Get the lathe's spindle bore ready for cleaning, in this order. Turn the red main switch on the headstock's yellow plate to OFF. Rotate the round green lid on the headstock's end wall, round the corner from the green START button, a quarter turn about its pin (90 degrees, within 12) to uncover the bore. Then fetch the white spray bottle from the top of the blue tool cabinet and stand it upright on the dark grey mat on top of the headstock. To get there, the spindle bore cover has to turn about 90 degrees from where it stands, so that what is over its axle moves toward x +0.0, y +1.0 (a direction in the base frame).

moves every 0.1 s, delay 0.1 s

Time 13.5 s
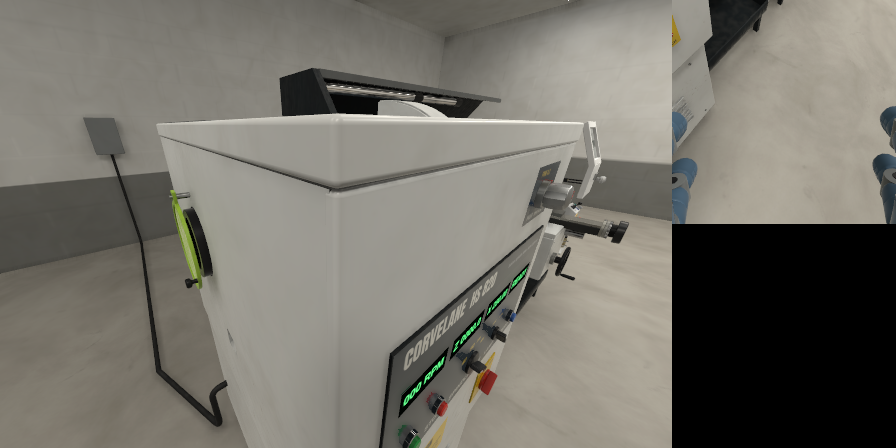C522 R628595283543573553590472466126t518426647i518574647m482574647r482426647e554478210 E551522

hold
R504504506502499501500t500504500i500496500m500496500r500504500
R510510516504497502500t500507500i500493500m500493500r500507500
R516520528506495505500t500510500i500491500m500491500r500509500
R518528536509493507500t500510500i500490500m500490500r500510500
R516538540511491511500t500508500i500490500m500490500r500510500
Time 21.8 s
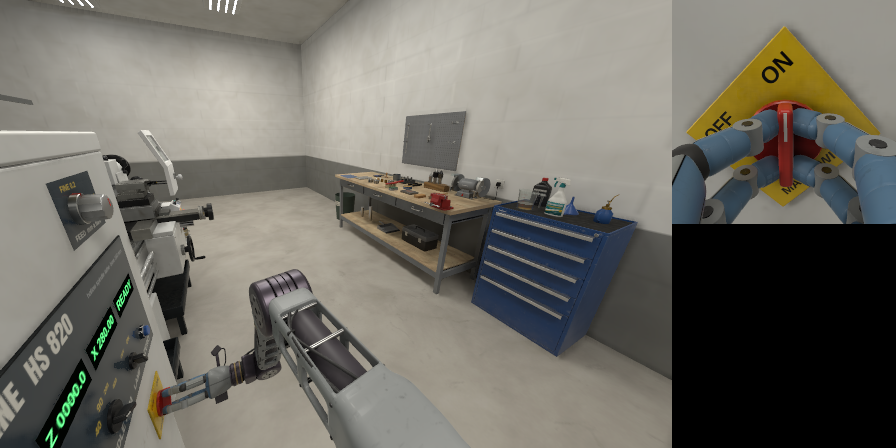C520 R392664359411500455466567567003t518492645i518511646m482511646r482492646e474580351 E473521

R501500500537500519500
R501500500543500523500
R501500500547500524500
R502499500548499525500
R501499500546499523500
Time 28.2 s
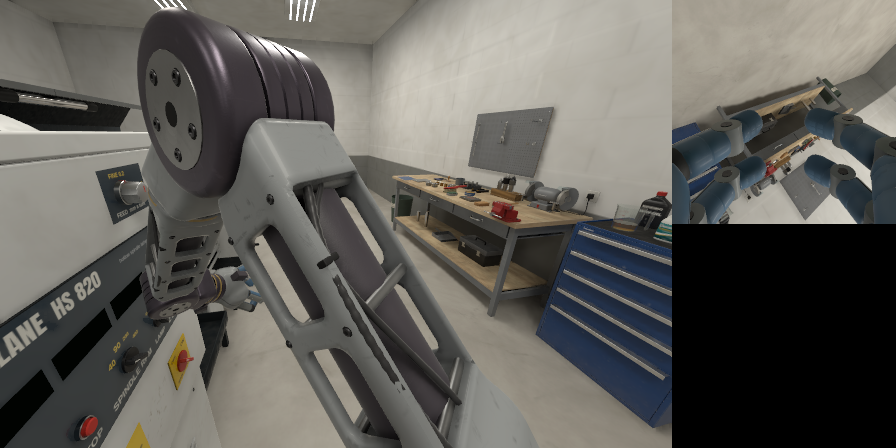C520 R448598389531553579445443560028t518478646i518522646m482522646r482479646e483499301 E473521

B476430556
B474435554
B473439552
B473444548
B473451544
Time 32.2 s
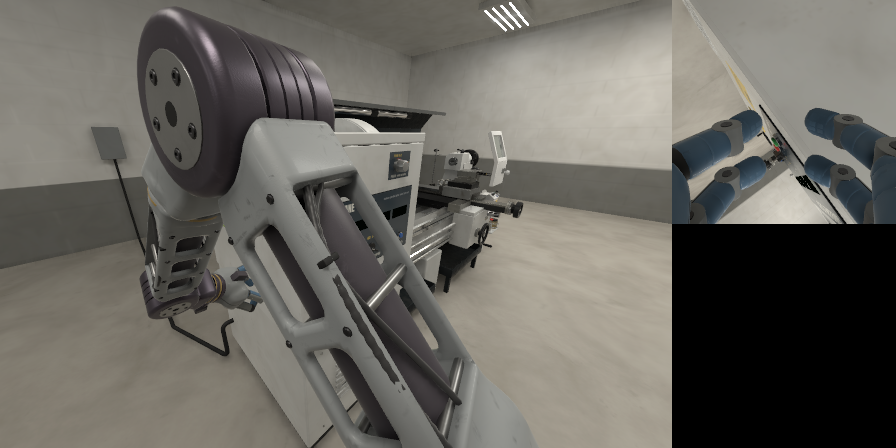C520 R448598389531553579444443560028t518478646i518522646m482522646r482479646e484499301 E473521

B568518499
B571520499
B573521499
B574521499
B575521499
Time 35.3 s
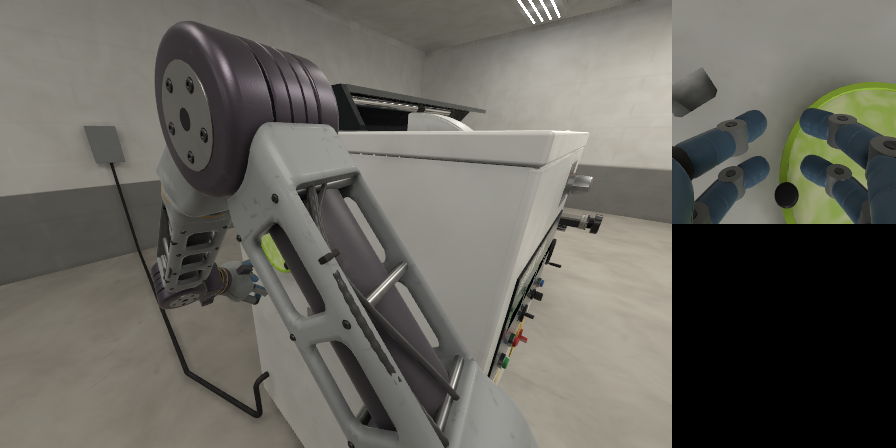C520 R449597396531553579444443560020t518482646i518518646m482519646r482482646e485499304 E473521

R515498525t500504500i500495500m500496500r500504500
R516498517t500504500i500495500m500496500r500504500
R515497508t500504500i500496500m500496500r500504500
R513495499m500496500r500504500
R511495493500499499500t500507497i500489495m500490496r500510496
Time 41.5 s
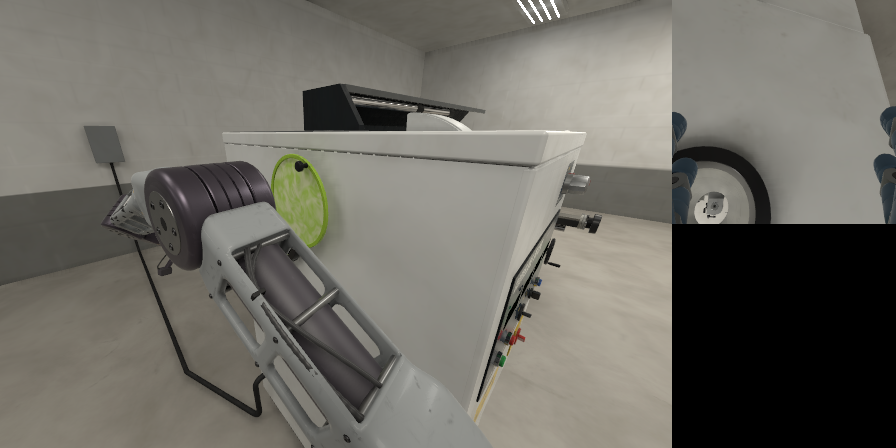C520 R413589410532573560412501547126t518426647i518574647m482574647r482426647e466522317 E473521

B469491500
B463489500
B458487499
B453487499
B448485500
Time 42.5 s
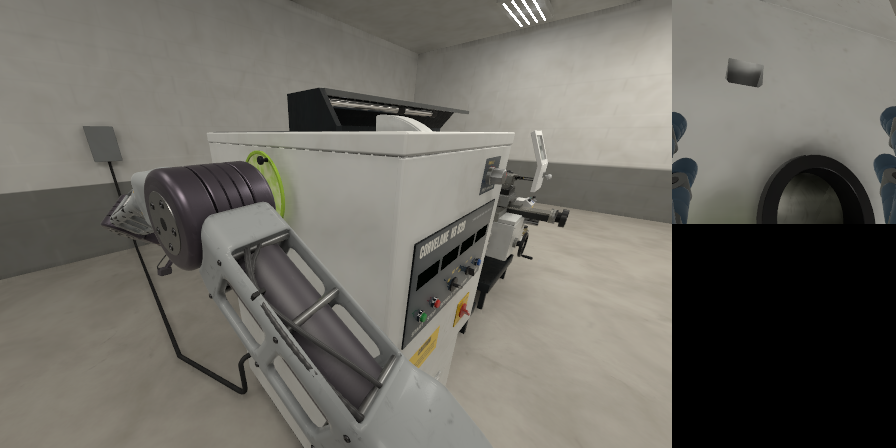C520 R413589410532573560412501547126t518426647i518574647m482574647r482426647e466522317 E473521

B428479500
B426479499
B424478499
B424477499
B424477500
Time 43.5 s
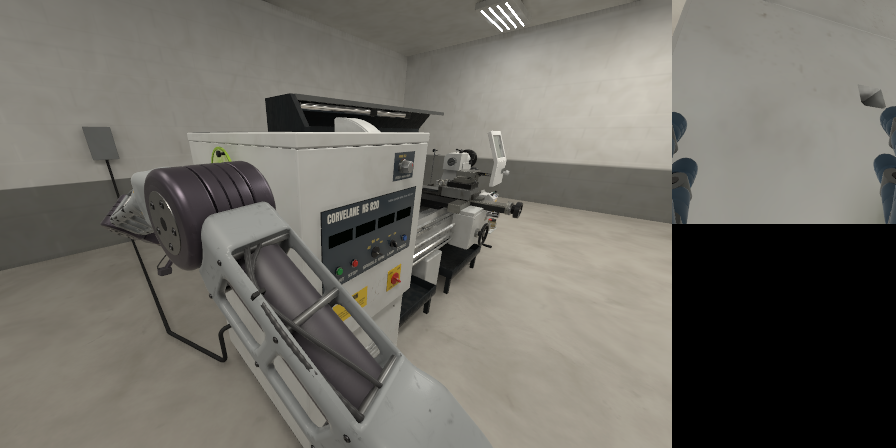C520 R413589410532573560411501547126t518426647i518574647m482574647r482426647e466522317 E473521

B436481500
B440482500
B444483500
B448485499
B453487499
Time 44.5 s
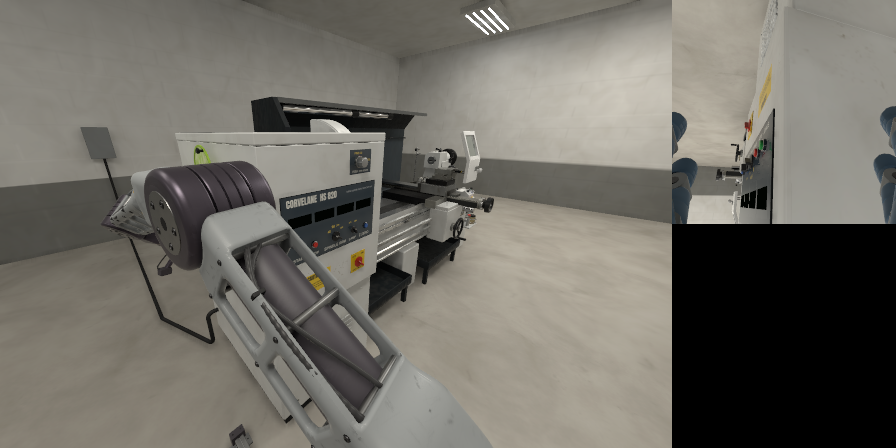C520 R413589410532573560411501547126t518426647i518574647m482574647r482426647e466522317 E473521

B489497500
hold
B497499497
B494498491
B487496483
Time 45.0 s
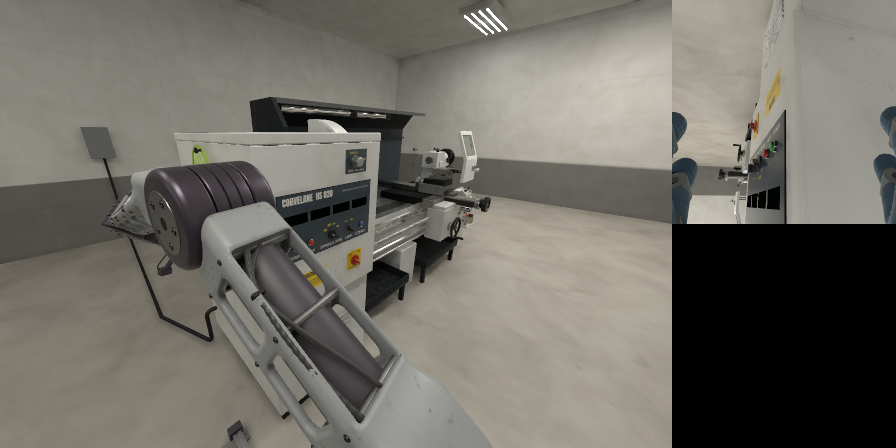C520 R413589410532573560411501547126t518426647i518574647m482574647r482426647e466522317 E473521

B481494476
B476492470
B471490464
B465488457
B460484451
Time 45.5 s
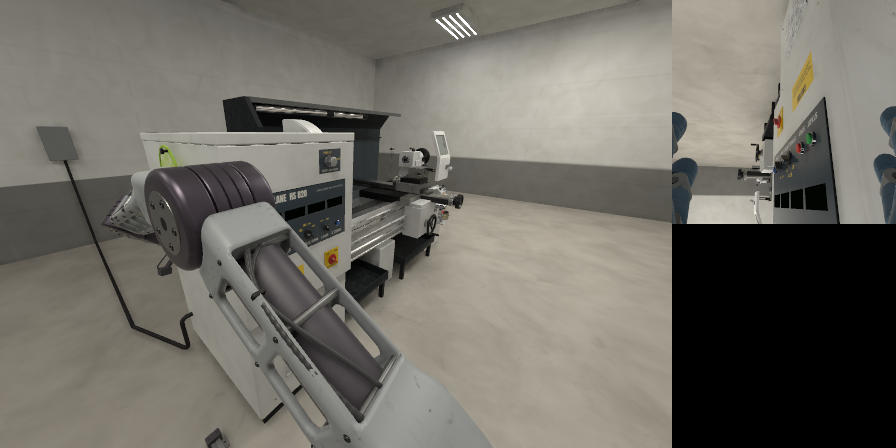C520 R413589410532573560412501547126t518426647i518574647m482574647r482426647e466522317 E473521

B456480446
B452477441
B449473437
B446468433
B443464429
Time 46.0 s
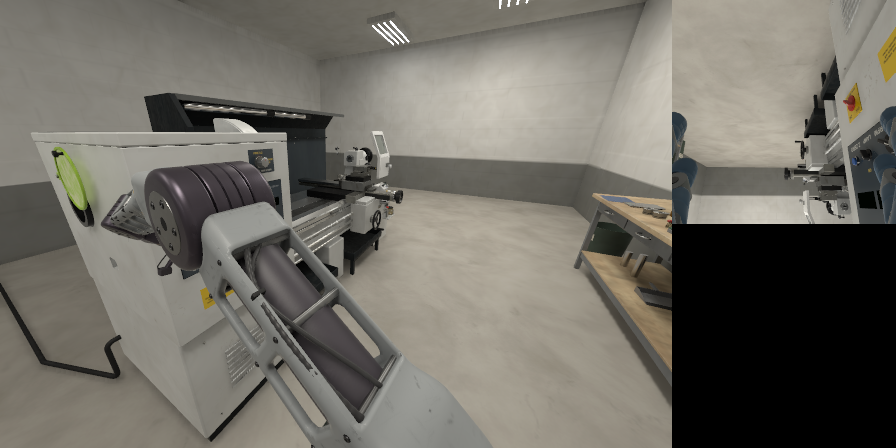C520 R413589410532573560412501547126t518426647i518574647m482574647r482426647e466522317 E473521

B442459426
B442453424
B443449422
B444445421
B447442420
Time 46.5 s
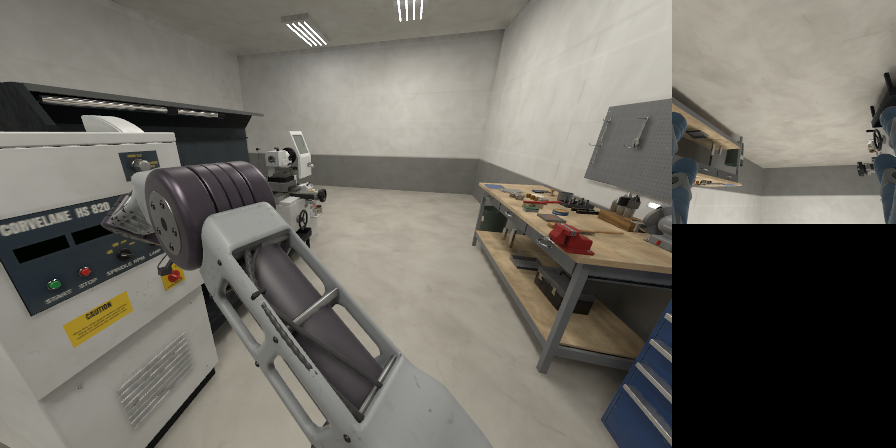C520 R413589410532573560412501547126t518426647i518574647m482574647r482426647e473522318 E473521

B451439420
B455437421
B459437423
B464437425
B470438428
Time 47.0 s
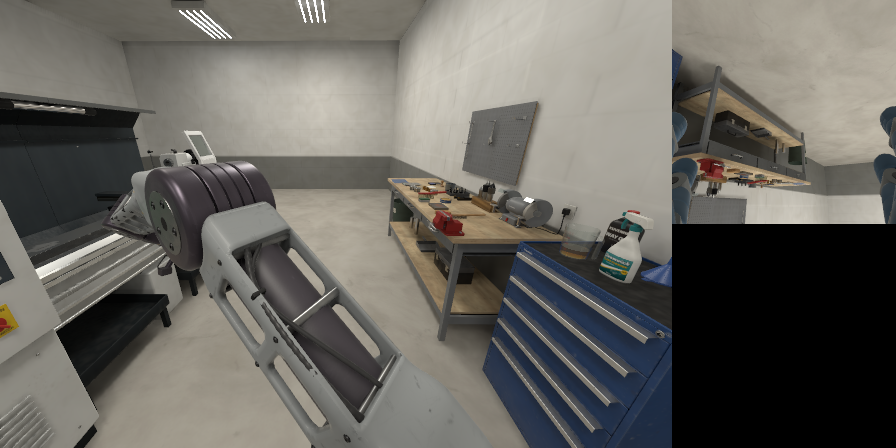C520 R413589410532573560411501547126t518426647i518574647m482574647r482426647e466522317 E473521

B475440431
B479443434
B483447438
B487451443
B491456449
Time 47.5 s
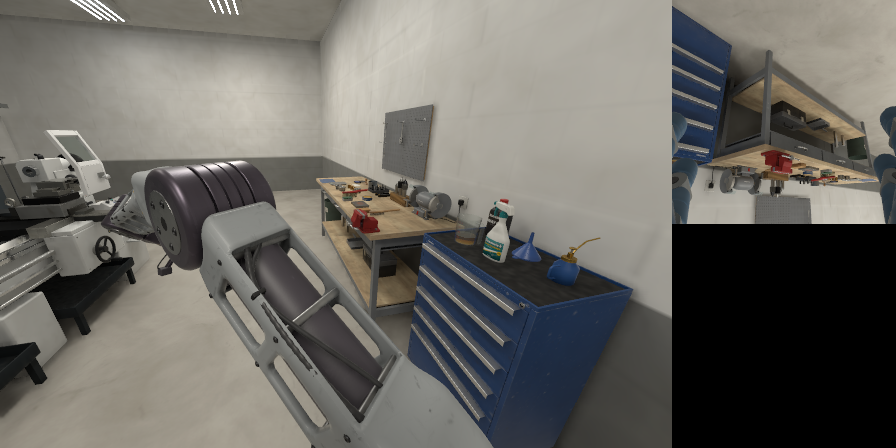C520 R413589410532573560411501547126t518426647i518574647m482574647r482426647e466522317 E473521

B493461455
B495467461
B497473467
B498478473
B499484480
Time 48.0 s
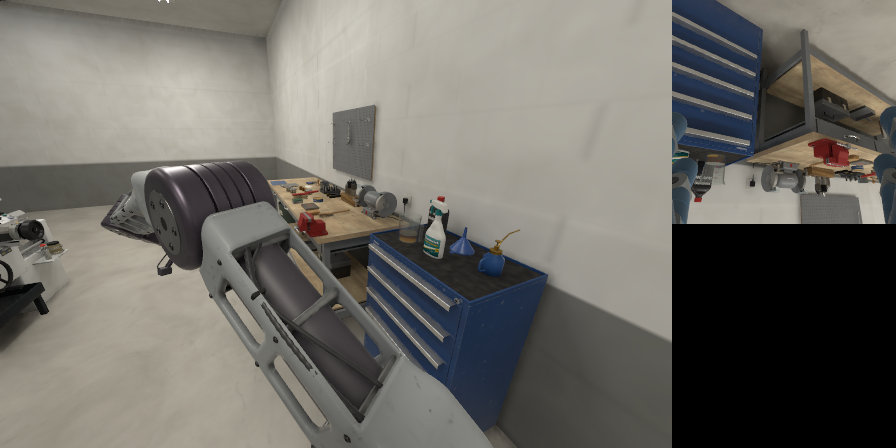C520 R413589410532573560411501546126t518426647i518574647m482574647r482426647e466522317 E473521

B500489487
hold
B500493492
R499500500 B500483480
B499469462
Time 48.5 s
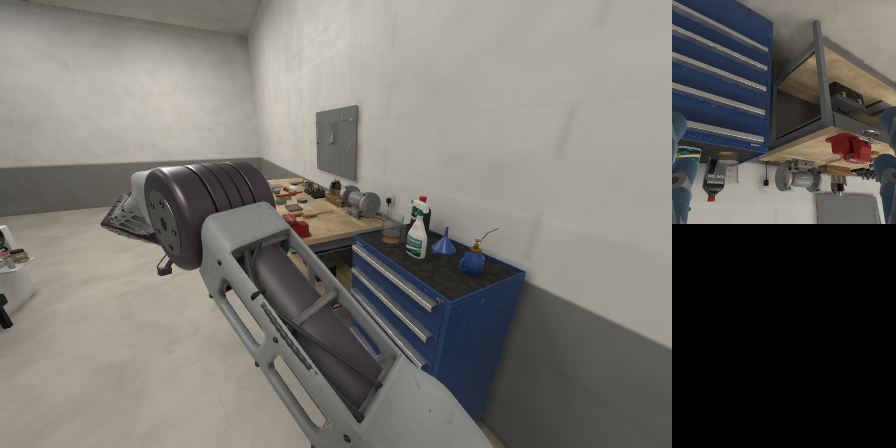C520 R413589410532573560411501546126t518426647i518574647m482574647r482426647e467522317 E473521

R502500501500500501500 B499456446
B502446435
R501500501 B505439428
B508437425
B510439427
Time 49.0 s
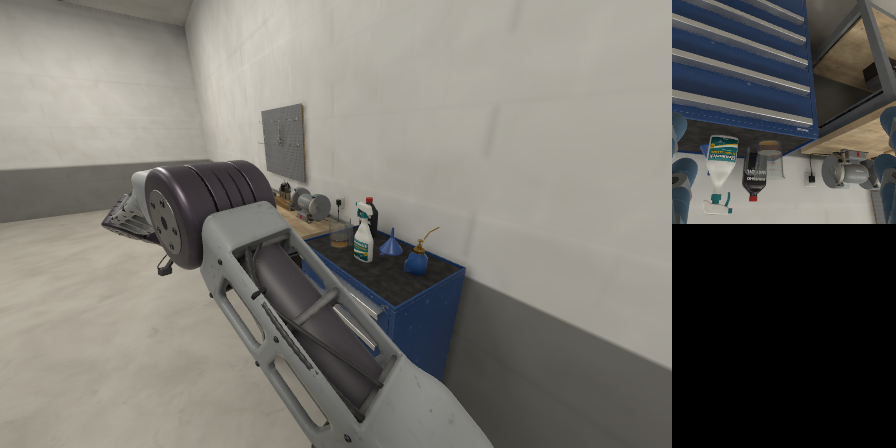C520 R413589410532573560412500547126t518426647i518574647m482574647r482426647e467522317 E473521

B512445432
B513454442
B512466455
B508479472
B504491488
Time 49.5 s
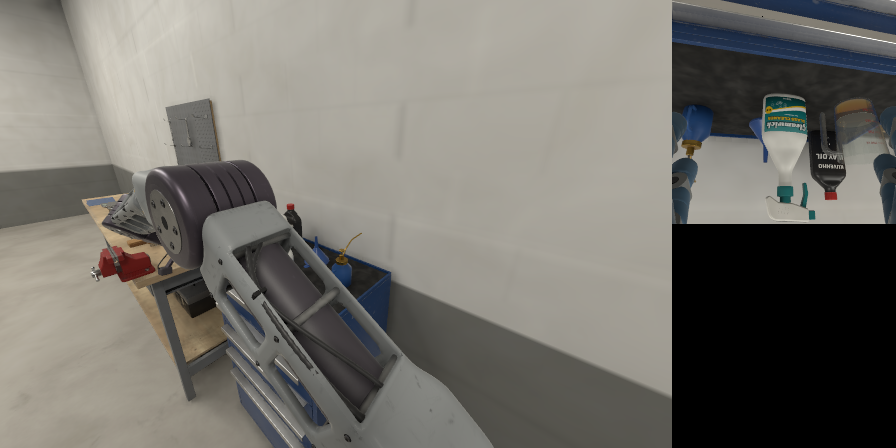C520 R413589410531574560411500546126t518426647i518574647m482574647r482426647e466522317 E473521

hold
hold
hold
hold
hold
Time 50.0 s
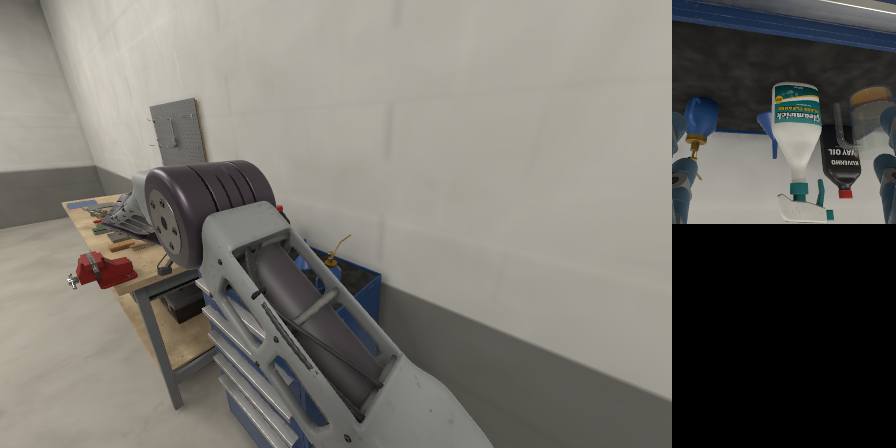C520 R413589410532573560411500546126t518426647i518574647m482574647r482426647e466522317 E473521

R503508511505500498500
R506517524509500495500
R509525534513501493500
R510525537515501492500
R510527538516500491500
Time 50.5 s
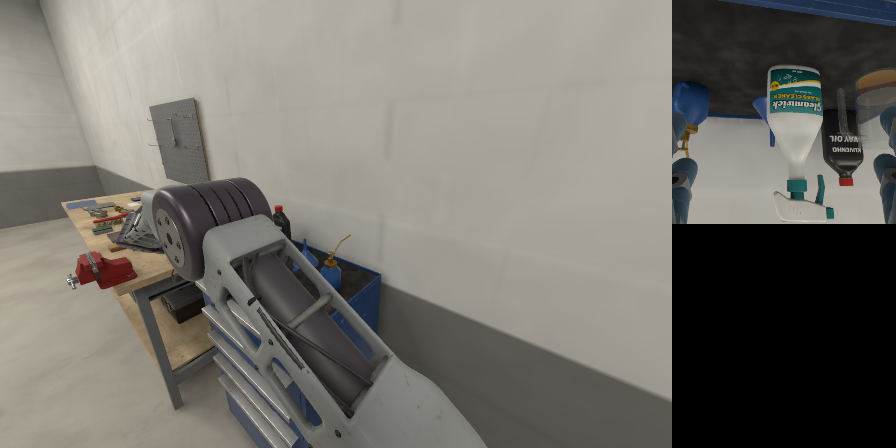C520 R415595420537563569412500547126t518426647i518574647m482574647r482426647e464528320 E473521

R510528538516500491500
R510525535515500492500
R508521530513500494500
R504512518508500496500
R502505507
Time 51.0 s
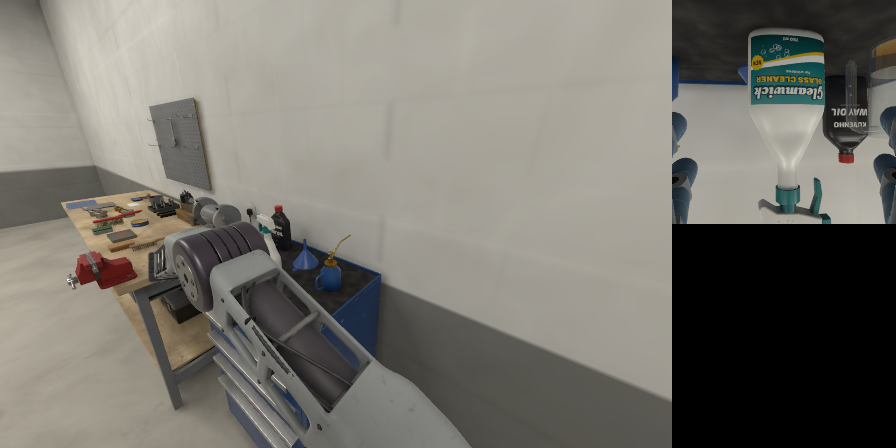C520 R420607438544539581412500548126t518426647i518574647m482574647r482426647e460546329 E473521

hold
R500500500501499500500
hold
R500500500500500500500
R504503507
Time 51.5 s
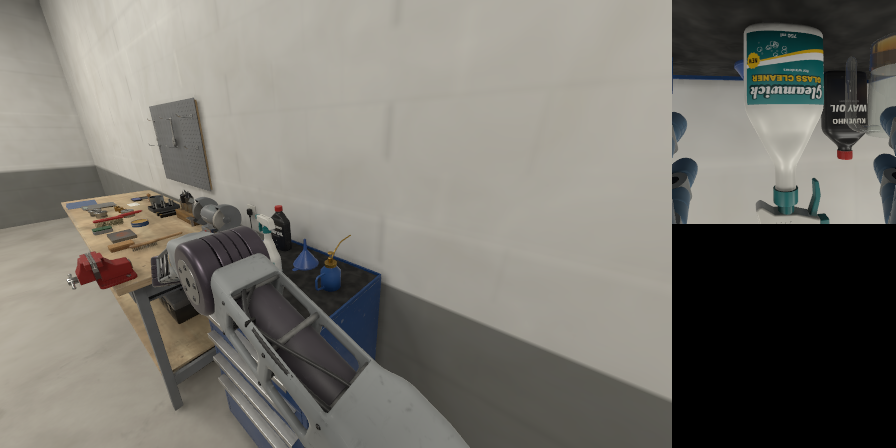C520 R420607439544537582412500547126t518426647i518574647m482574647r482426647e459548330 E473521

R511509519
R518516531
R521521539
R522521541
R521520539
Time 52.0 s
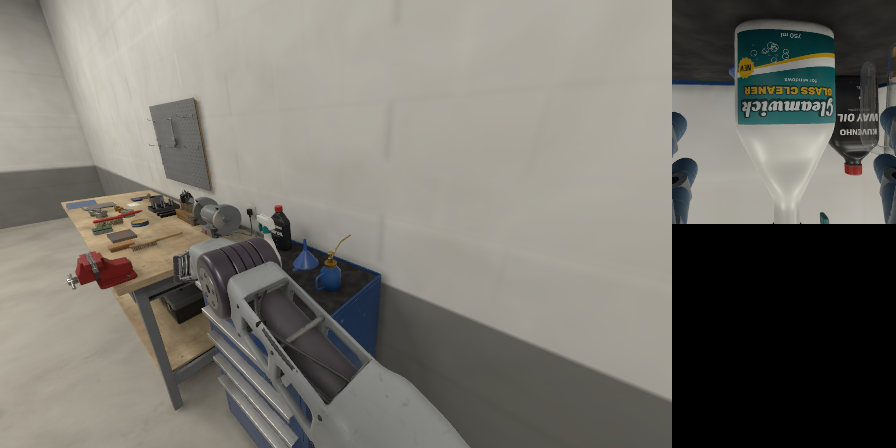C520 R428613452545538581412500548126t518426647i518574647m482574647r482426647e462556337 E473521

R517516532
R513512524
R508508515
R504503507
hold
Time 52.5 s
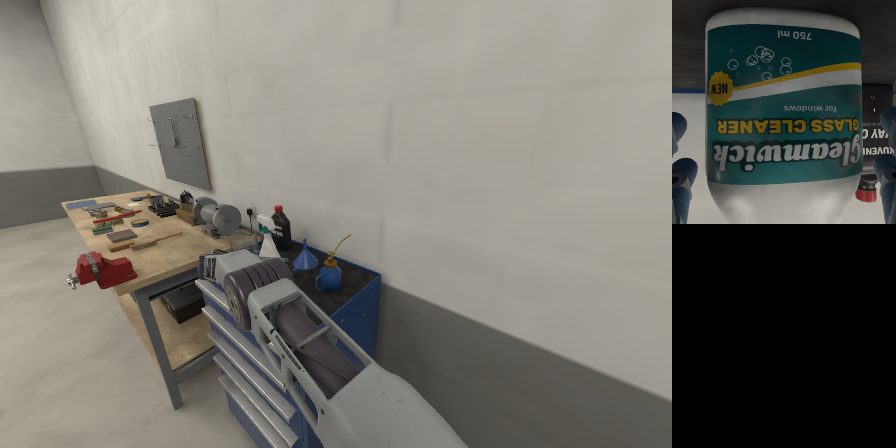C520 R435620464545538581412500548126t518426647i518574647m482574647r482426647e466570345 E473521

hold
hold
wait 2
R499500500
hold
R499500499
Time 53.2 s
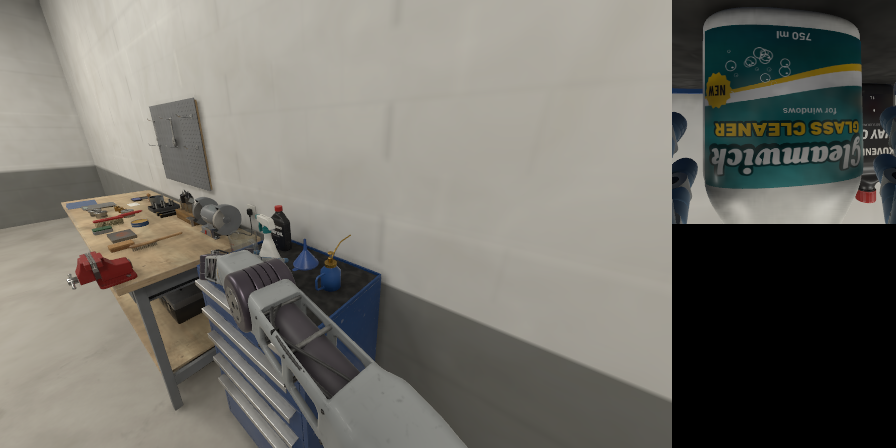C520 R434620464544537581412500548126t518426647i518574647m482574647r482426647e466571345 E473521

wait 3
Rt500502500i500499500m500498500r500501500
Rt500505500i500495500m500495500r500505500
hold
Rt500504499i500497499m500496499r500503499
Rt500503499i500497499m500496499r500503499
Rt500503500i500496500m500496500r500504500
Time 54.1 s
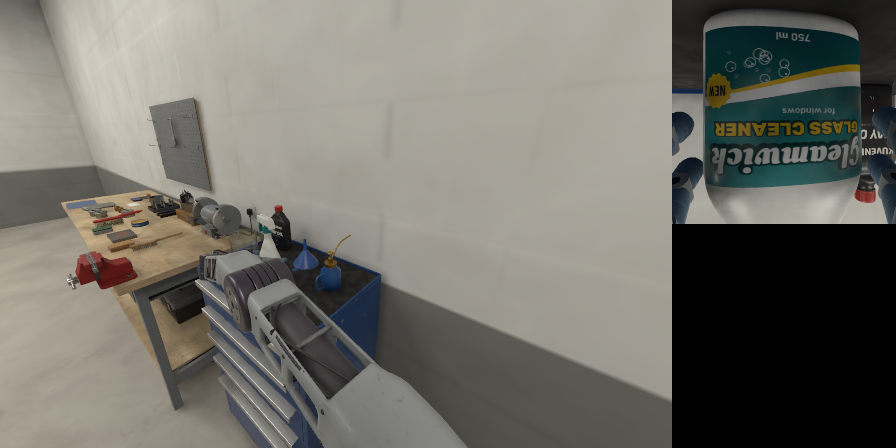C520 R434620464544537581412500548121t518431647i518568647m482569647r482432647e466571345 E473521

Rt500503500i500495500m500495500r500505500
Rt500503500i500495500m500495500r500505500
Rt500503500i500495500m500495500r500504500
Rt500503500i500495500m500495500r500504500
Rt500503500i500495500m500495500r500504500
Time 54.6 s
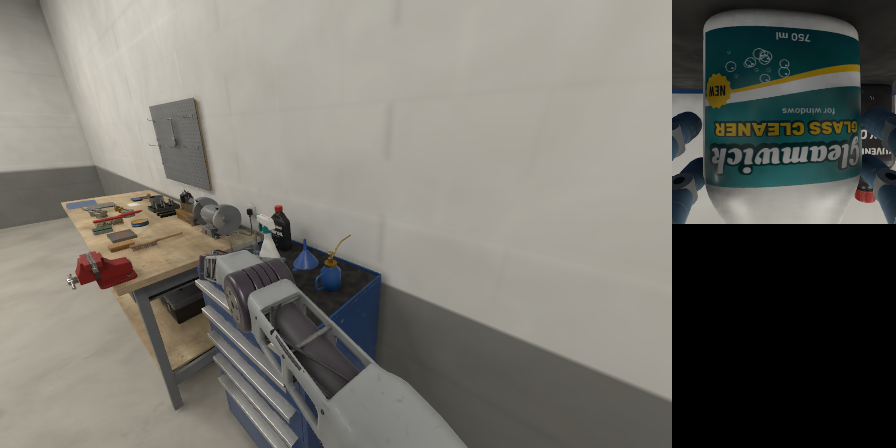C520 R434620464544537581412500548107t518437646i518561647m482560647r482439647e466571345 E473521

Rt500503500i500495500m500495500r500504500
Rt500504500i500495500m500495500r500504500
Rt500504500i500499500m500500501r500504500
Rt500504500i500501500m500501500r500504500
Rt500506501i500489501m500488501r500510501
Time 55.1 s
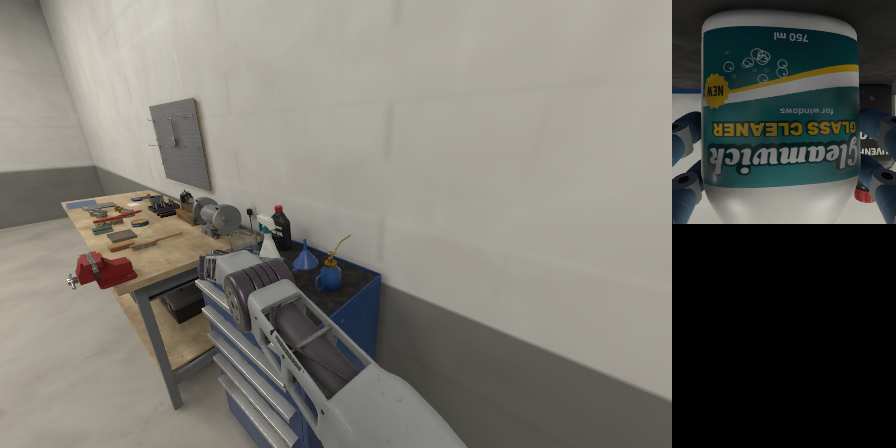C520 R434620464544537581412500548099t518442646i518557646m482557647r482444647e466571345 E473521

Rt500521501i500464498m500464498r500532499
Rt500536497i500445489m500445489r500551490
R500499500t500541495i500441485m500441485r500557486
R501491498
R502481496
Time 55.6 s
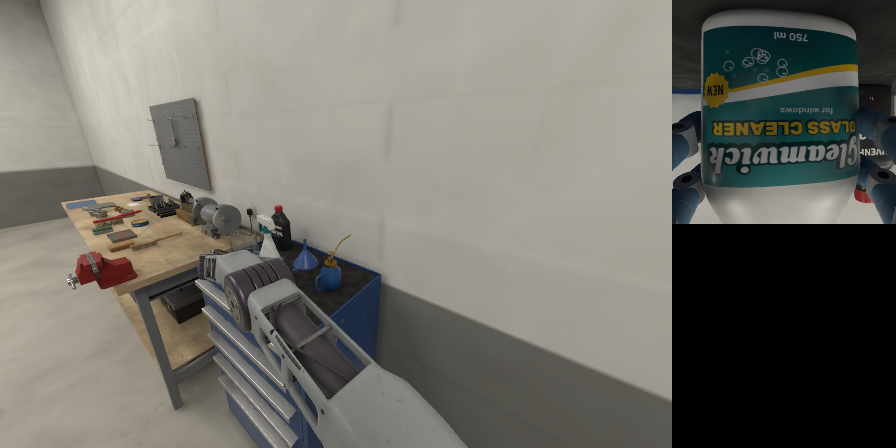C520 R434620464544538581412500548093t518444647i518553647m482554647r482447647e466570345 E473521

R504466493
R505457490
R507448485500499500500
R508445481500497500500
R511445477500496500500
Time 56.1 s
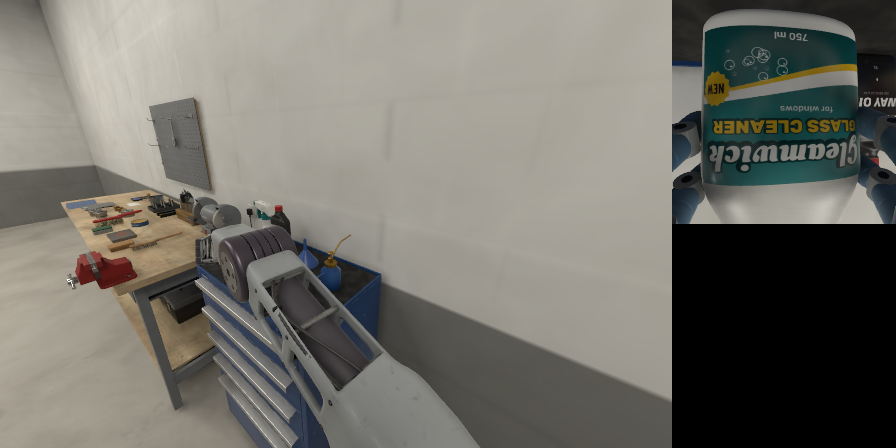C520 R437602459543538582412500547093t519444647i518553647m482554647r482447647e469552341 E473521

R513449474500495500500
R516452470500494500500
R517453466500492500500
R519457463499491500500
R520459462499490500500
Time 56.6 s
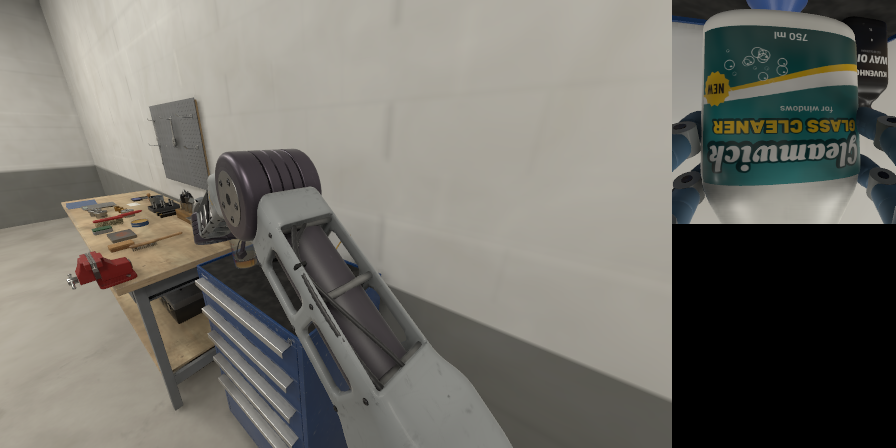C520 R444578445533537587407500536093t519444647i518553647m482554647r482447647e479519328 E473521

R521459461499490500500
R520460462500490500500
R520459461500490500500
R520460462499490500500
R521459461499490500500
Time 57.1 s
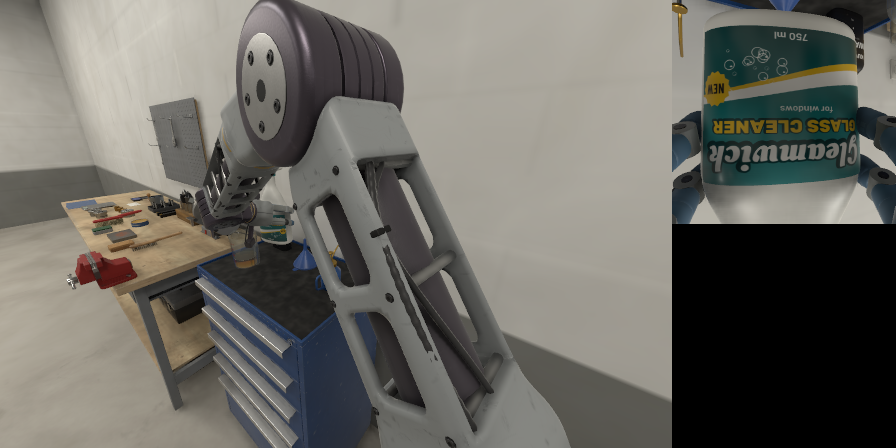C520 R454558425517538591402501518093t519444647i518553647m482554647r482447647e497494307 E473521

R521460462499490500500
R520460462500489500500
R520460462500489500500
R520460462499490500500
R520460462499490501500
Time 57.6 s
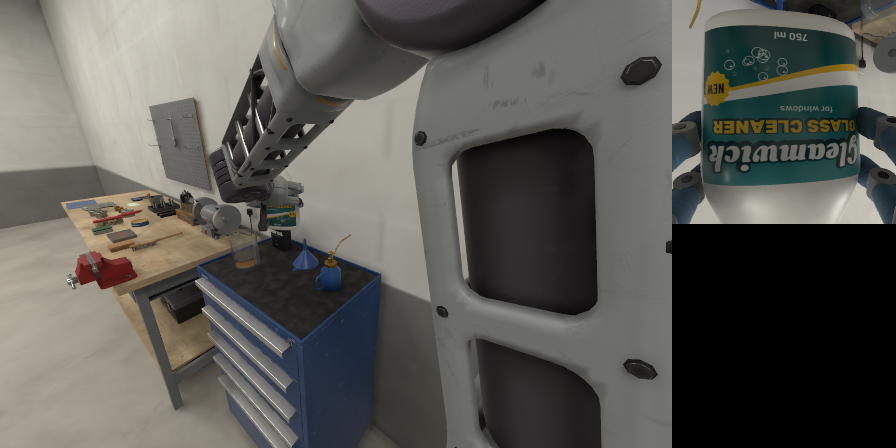C520 R463539406499538592400501499093t519444647i518553647m482554647r482447647e519481284 E473521

R520460462499490501500
R521460462500489500500
R520460462500489500500
R519462464500490500500
R517465467499491500500
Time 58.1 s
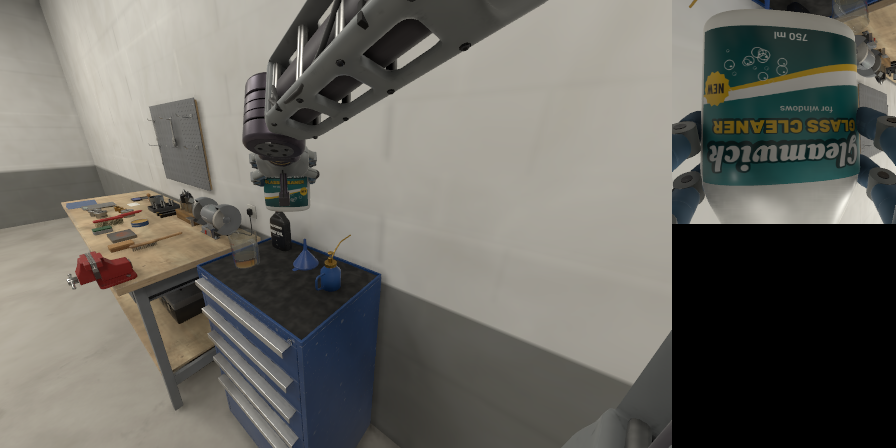C520 R473520386482539590402500480093t519444647i518553647m482554647r482447647e540478259 E473521

R515467470499491500500
R514469472500492500500
R513471473500492500500
R513473474499493500500
R514472475499493500500
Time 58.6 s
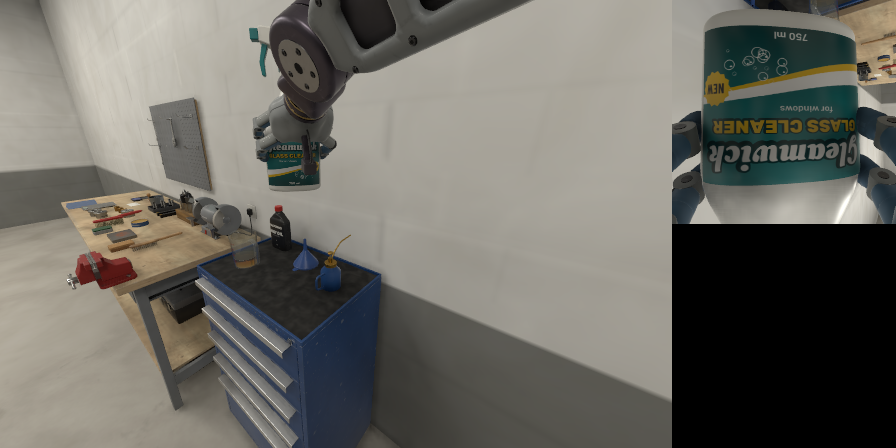C520 R481505371469540587406501466093t519444647i518553647m482554647r482447647e552482240 E473521

R513472475500493500500
R513474476500493500500
R511478479500494500500
R508482484500495500500
R504488491
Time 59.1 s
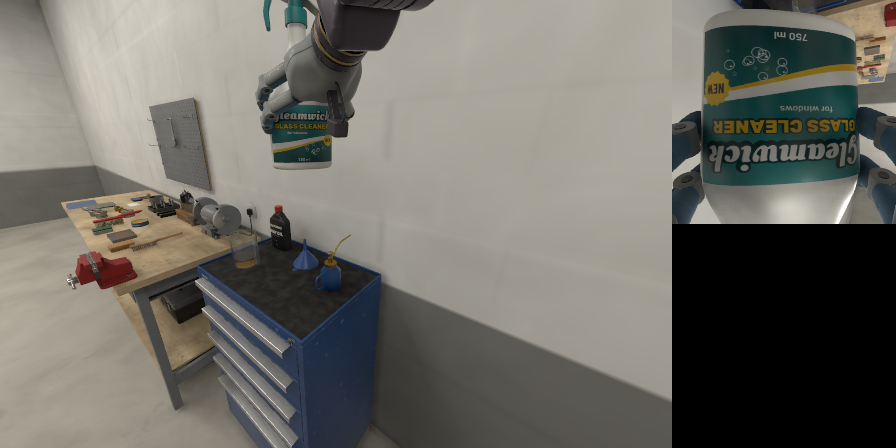C520 R487493360460540582410500456093t519444647i518553647m482554647r482447647e556487227 E473521

hold
R500499500
hold
hold
B498503502
B495510509
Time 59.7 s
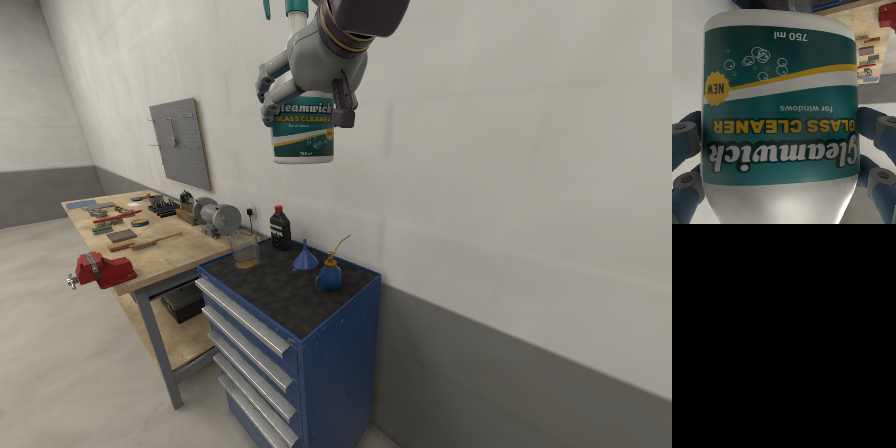C520 R487491358459540582411500455093t519444647i518553647m482554647r482447647e556487225 E473521

B491520519
B487531529
B483541538
B481550546
B480558552
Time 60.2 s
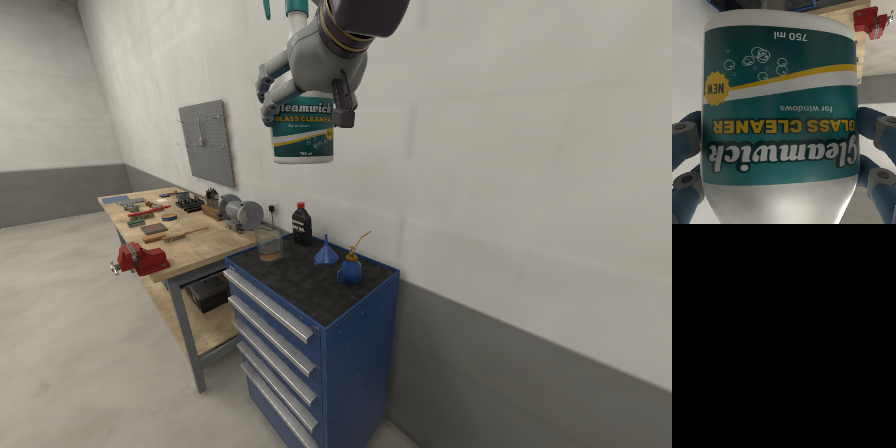C520 R487491358459540582411500455093t519444647i518553647m482554647r482447647e556487225 E473521

B480564556
B481568559
B483569560
B487569559
B491566556
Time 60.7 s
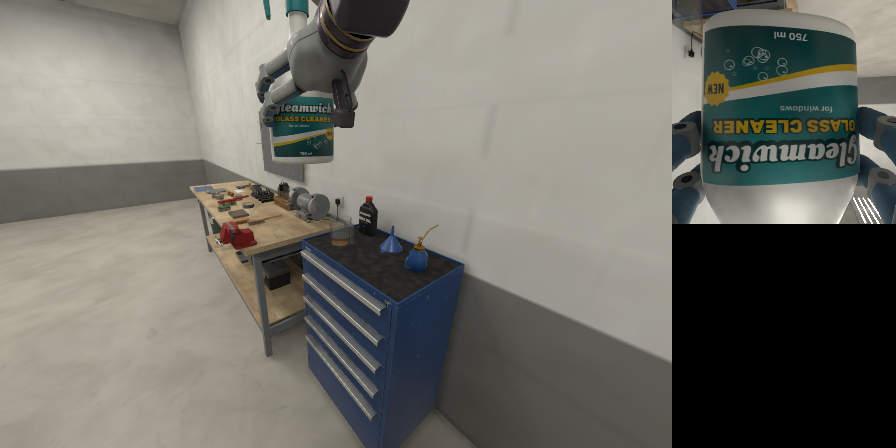C520 R487491358459540582411500455093t519444647i518553647m482554647r482447647e556487225 E473521

B494560551
B496552544
R501498500500499501500 B499542536
B500532528
B500520518
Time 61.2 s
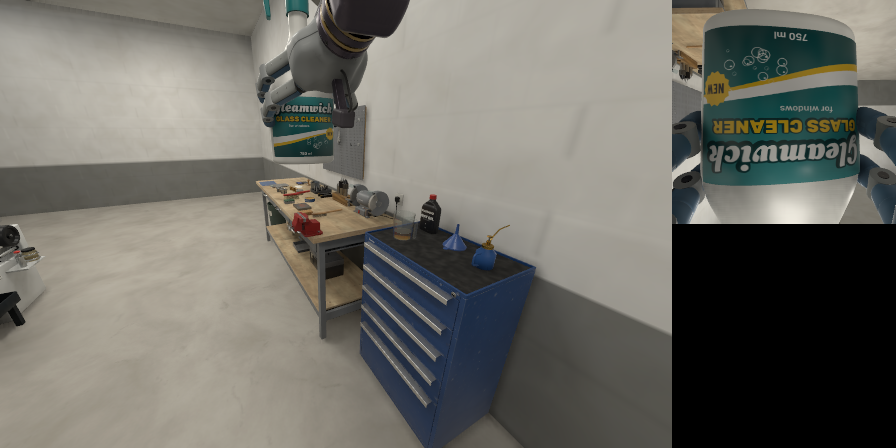C520 R487491358459540582411500455093t519444647i518553647m482554647r482447647e556487226 E473521

B500509508
B501503504
R501499499 B501504505
B500509509
B500514513
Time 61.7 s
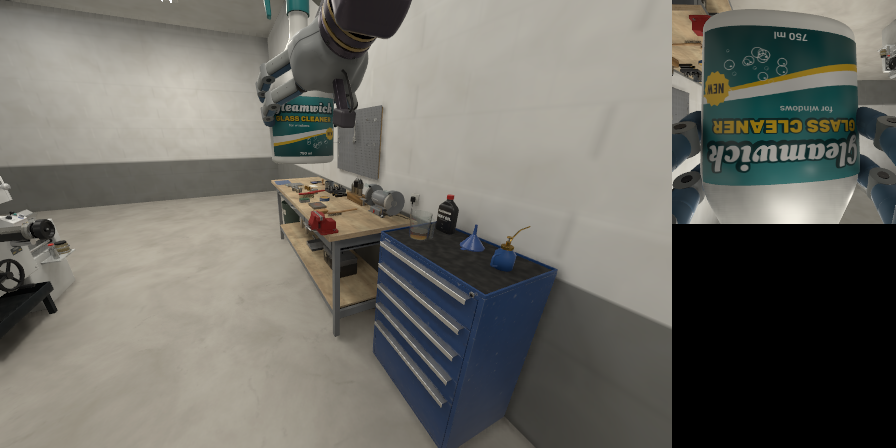C520 R487491358458540581411500454093t519444647i518553647m482554647r482447647e555487225 E473521

B501518518
B502522522
B503525526
B504529529
B504533533
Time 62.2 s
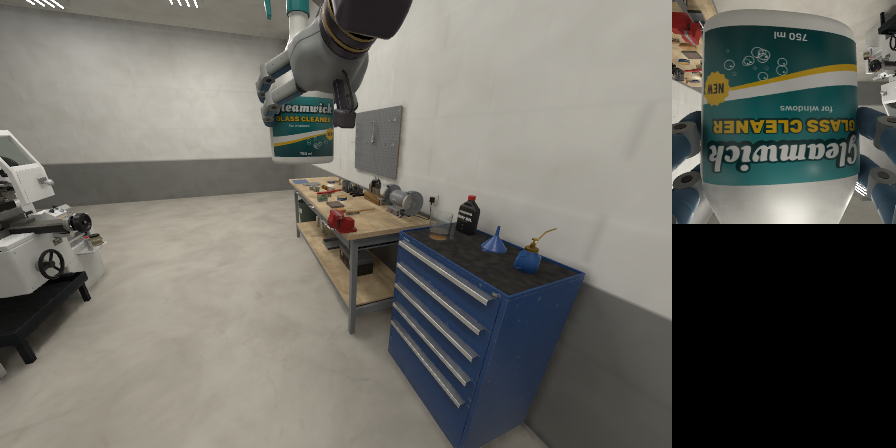C520 R487491358458540581411500454093t519444647i518553647m482554647r482447647e556488225 E473521

B505538536
B507542540
B510545543
B512549546
B514552549
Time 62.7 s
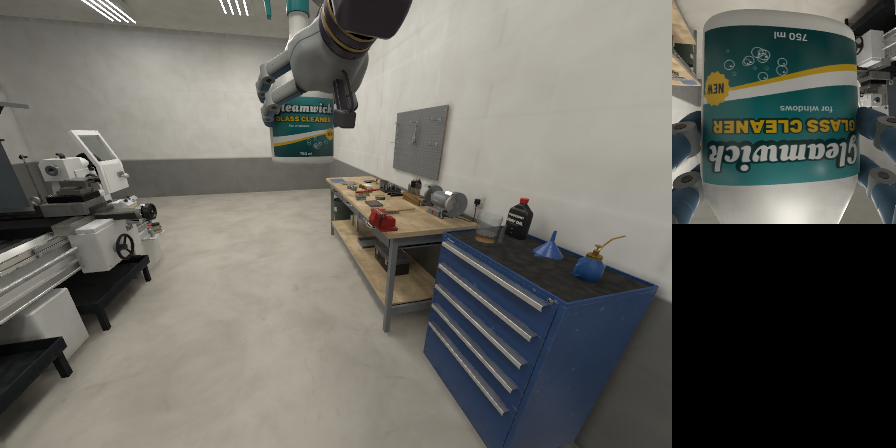C520 R487491358458540581411500454093t519444647i518553647m482554647r482447647e553488225 E473521

B516556552
B520558554
B524561556
B527563558
B530565560
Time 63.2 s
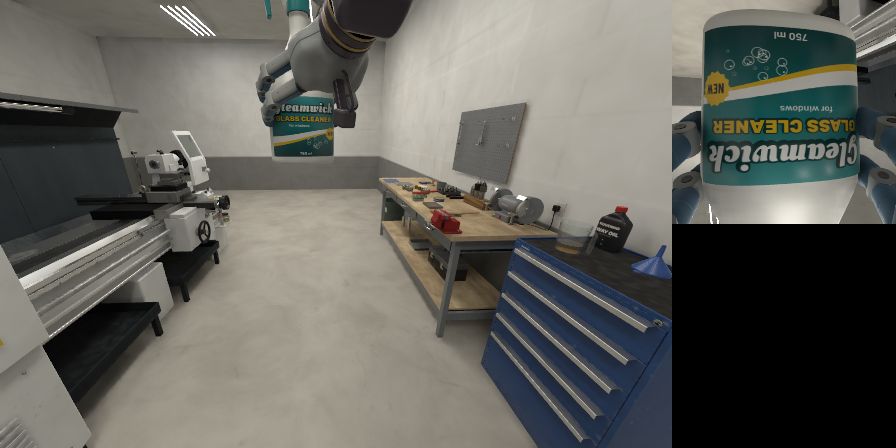C520 R487491358458540581411500454093t519444647i518553647m482554647r482447647e555488225 E473521

B535566562
B539566563
B543566564
B546565564
B549563565
